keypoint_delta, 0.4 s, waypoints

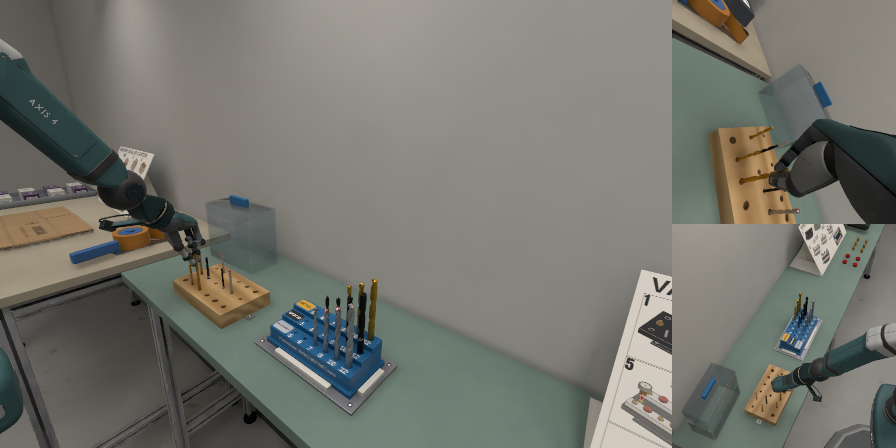R -329 339 703, 27 96 3, 17 -8 98, 0, tips 15 37 125, 16 55 126, 7 44 66. Base. Camera 460, 1 33 94, 100 -2 0

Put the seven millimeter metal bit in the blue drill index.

R526455491500500495502501494t501507498i501493498m500500500 B500500500
